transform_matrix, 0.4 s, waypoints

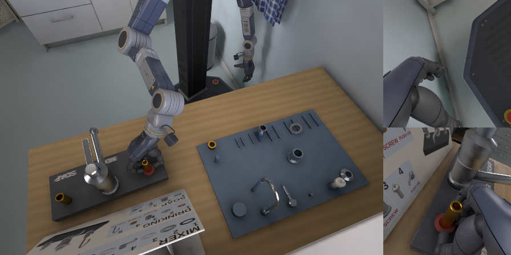R 452 -605 844, 33 -9 -94, -26 -97 0, 18, tips 17 22 107, 17 68 108, 6 43 73, -10 41 65, -21 39 59. L 82 239 436, -49 0 -87, -87 0 49, 96, tips 15 12 123, 21 -106 124, 4 -106 125, -13 -107 122, -28 -104 102. Base. Camera 720 -631 1505, -40 30 -86, 60 80 0
right matrix: 0.907 -0.261 0.329 0.452 -0.246 -0.965 -0.088 -0.605 0.341 -0.001 -0.940 0.844; gripper: 0.018; thumb: 0.017 0.022 0.107; index: 0.017 0.068 0.108; middle: 0.006 0.043 0.073; ring: -0.010 0.041 0.065; little: -0.021 0.039 0.059
left matrix: -0.001 -0.873 -0.488 0.082 -1.000 0.000 0.002 0.239 -0.001 0.488 -0.873 0.436; gripper: 0.096; thumb: 0.015 0.012 0.123; index: 0.021 -0.106 0.124; middle: 0.004 -0.106 0.125; ring: -0.013 -0.107 0.122; little: -0.028 -0.104 0.102
base: 0.000 0.000 0.000

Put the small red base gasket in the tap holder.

right matrix: 0.907 -0.261 0.330 0.452 -0.246 -0.965 -0.088 -0.605 0.341 -0.002 -0.940 0.844; gripper: 0.024; thumb: 0.016 0.018 0.107; index: 0.017 0.073 0.108; middle: 0.006 0.043 0.072
left matrix: -0.001 -0.874 -0.485 0.082 -1.000 0.001 0.000 0.239 0.000 0.485 -0.874 0.436
